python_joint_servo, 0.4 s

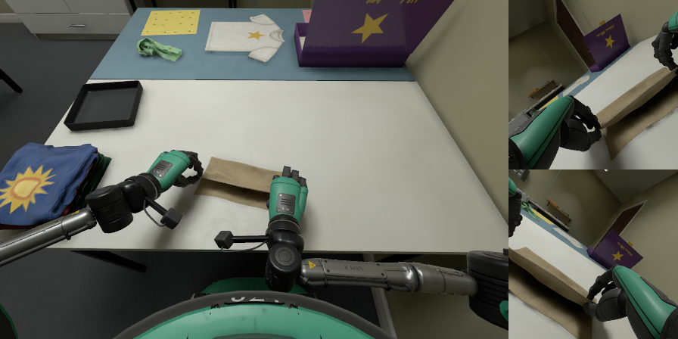R joints 29 36 -86 127 -44 -97 92, 365 -58 823, 53 -7 -84, 83 -16 54, 13, tips 16 33 126, 20 45 119, 4 77 126, -13 76 122, -27 78 109. L joints 4 68 -40 130 -9 -30 69, 412 151 818, 34 -23 -91, -85 33 -40, 2, tips 16 -40 124, 21 -52 123, 4 -62 125, -13 -63 122, -27 -65 109. Torso joints 258. Base. Head 0 51. Camera 122 0 1297, 54 0 -84, 0 -100 0
right.servo_j([0.512, 0.635, -1.493, 2.219, -0.765, -1.686, 1.604])
right.gripper.move(0.013)
right.move_thumb(0.016, 0.033, 0.126)
right.move_index(0.020, 0.045, 0.119)
right.move_middle(0.004, 0.077, 0.126)
right.move_ring(-0.013, 0.076, 0.122)
right.move_little(-0.027, 0.078, 0.109)
left.servo_j([0.070, 1.184, -0.692, 2.276, -0.149, -0.526, 1.208])
left.gripper.move(0.002)
left.move_thumb(0.016, -0.040, 0.124)
left.move_index(0.021, -0.052, 0.123)
left.move_middle(0.004, -0.062, 0.125)
left.move_ring(-0.013, -0.063, 0.122)
left.move_little(-0.027, -0.065, 0.109)
torso.move(0.258)
base.move(0.000, 0.000, 0.000)
head.move(0.001, 0.892)

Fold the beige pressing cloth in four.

right.servo_j([0.503, 0.619, -1.551, 2.177, -0.849, -1.704, 1.648])
right.gripper.move(0.000)
right.move_thumb(0.017, 0.039, 0.125)
right.move_index(0.020, 0.042, 0.117)
right.move_middle(0.003, 0.077, 0.126)
right.move_ring(-0.013, 0.075, 0.122)
left.servo_j([-0.034, 1.173, -0.641, 2.268, -0.279, -0.491, 1.279])
left.gripper.move(0.000)
left.move_thumb(0.016, -0.045, 0.123)
left.move_index(0.021, -0.047, 0.122)
left.move_middle(0.004, -0.062, 0.126)
torso.move(0.259)
head.move(0.001, 0.891)
